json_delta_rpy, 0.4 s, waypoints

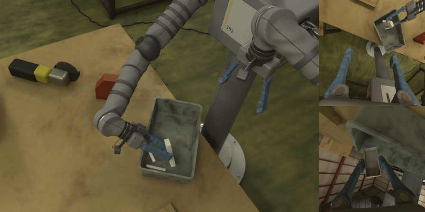R 511 99 847, -56 66 -51, -47 -75 -46, 46. L 358 211 1192, 0 0 -100, 6 -100 0, 124. Camera 954 470 1898, -42 -42 -80, -77 63 8

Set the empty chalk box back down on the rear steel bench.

{"right": {"position": {"x": 0.1, "y": -0.4, "z": 4.0}, "rotation": {"roll": 16.0, "pitch": -40.2, "yaw": 23.6}, "grip": 0.36}, "left": {"position": {"x": 0.0, "y": -0.1, "z": 0.0}}}
